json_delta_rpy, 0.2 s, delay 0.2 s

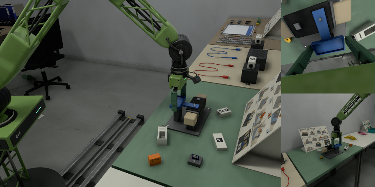R 901 27 98, 0 0 -100, -38 -93 0, 104. Base. Camera 843 -870 648, -10 87 -49, 99 8 -6

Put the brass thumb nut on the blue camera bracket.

{"arm": {"position": {"x": 1.2, "y": 1.9, "z": 14.7}, "rotation": {"roll": -0.1, "pitch": 0.0, "yaw": 1.0}}}
